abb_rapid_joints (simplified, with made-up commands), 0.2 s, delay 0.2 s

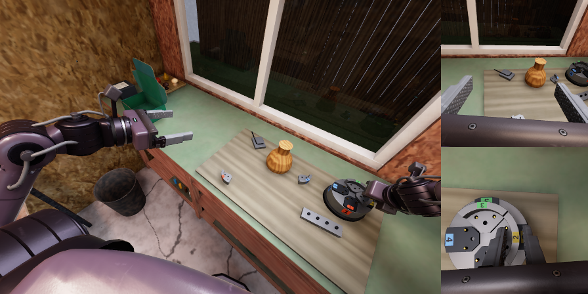R joints 97 67 -112 106 -53 -25 -46, 556 -344 107, 50 -11 -86, -20 -98 1, 21. L joints -34 44 61 144 -59 9 -100, 421 271 337, 79 -53 -31, -55 -84 4, 110. Torso joints 768. Base. Camera 128 29 638, 63 25 -74, 37 -93 0
T_ROB_R: MoveAbsJ [97.0,67.4,-112.3,106.1,-52.7,-24.7,-45.7], v10, fine, tool0;
T_ROB_R: g_MoveTo 21.3;
T_ROB_L: MoveAbsJ [-33.8,44.3,61.1,143.8,-59.0,8.5,-100.5], v10, fine, tool0;
T_ROB_L: g_MoveTo 110.0;
Set_torso [767.8];
Set_base [0.0,0.0,0.0];

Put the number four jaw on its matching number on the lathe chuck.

T_ROB_R: MoveAbsJ [98.8,59.3,-108.4,102.2,-64.5,-19.9,-34.0], v200, fine, tool0;
T_ROB_R: g_MoveTo 26.4;
T_ROB_L: MoveAbsJ [-33.8,44.5,60.9,143.6,-58.8,8.5,-100.6], v10, fine, tool0;
